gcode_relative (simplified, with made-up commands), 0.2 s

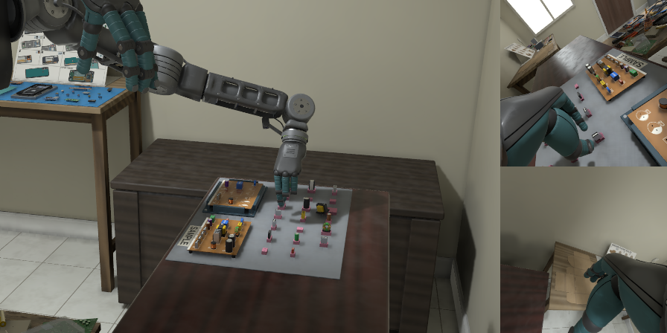R 632 -71 507, 0 0 -100, 100 0 0, 96, tips 15 -12 123, 21 106 124, 4 106 125, -13 107 122. L 381 653 45, -1 0 -100, -45 89 0, 8, tips 15 -31 124, 16 -63 126, 6 -44 74, -10 -40 66. Base. Camera 1262 -611 682, -58 74 -34, 78 62 2

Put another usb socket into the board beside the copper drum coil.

T2 G91 G1 X0.0 Y-0.3 Z-0.4 A-0.1 B0.2 C0.1 S6.7
